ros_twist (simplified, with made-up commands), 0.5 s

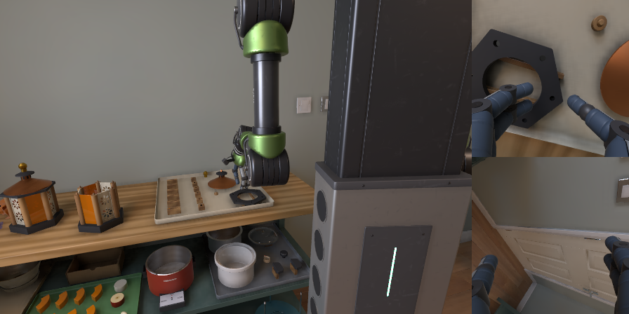R 476 -259 247, 84 -8 -54, 53 -5 84, 126, tips 0 -75 146, 12 74 147, -12 74 147. L 446 285 57, -1 0 -100, 89 46 -1, 42, tips 0 30 145, 12 -29 147, -12 -29 147. Base. Camera -594 288 487, 96 1 -29, 0 -100 -3

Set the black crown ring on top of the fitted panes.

right_twist: {linear: {x: 0.000, y: 0.000, z: 0.000}, angular: {x: 0.00, y: 0.00, z: 0.00}}
right_gripper: {position: 0.126}
right_thumb: {thumb_x: 0.000, thumb_y: 0.000, thumb_z: 0.000}
right_index: {index_x: 0.000, index_y: 0.000, index_z: 0.000}
right_middle: {middle_x: 0.000, middle_y: 0.000, middle_z: 0.000}
left_twist: {linear: {x: 0.000, y: 0.001, z: -0.027}, angular: {x: 0.00, y: 0.00, z: 0.00}}
left_gripper: {position: 0.037}
left_thumb: {thumb_x: 0.000, thumb_y: -0.004, thumb_z: -0.001}
left_index: {index_x: 0.000, index_y: 0.004, index_z: -0.001}
left_middle: {middle_x: 0.000, middle_y: 0.003, middle_z: -0.001}
cmd_vel: {linear: {x: 0.000, y: 0.000}, angular: {z: 0.000}}
